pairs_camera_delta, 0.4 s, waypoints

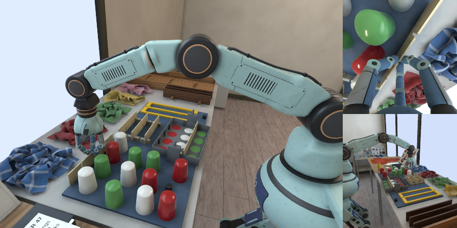R -284 131 710, -8 88 47, -95 -21 23, 6, tips 0 -12 147, 9 5 147, -8 5 148. Base. Camera 1331, 8 -88 -47

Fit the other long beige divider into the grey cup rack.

position x=+0 y=-2 z=-1 grip=+24 thumb thumb_x=+0 thumb_y=+30 thumb_z=-20 index index_x=-34 index_y=-20 index_z=-32 middle middle_x=+35 middle_y=-20 middle_z=-33 | base forward=+0 left=+0 turn_left=+0.0
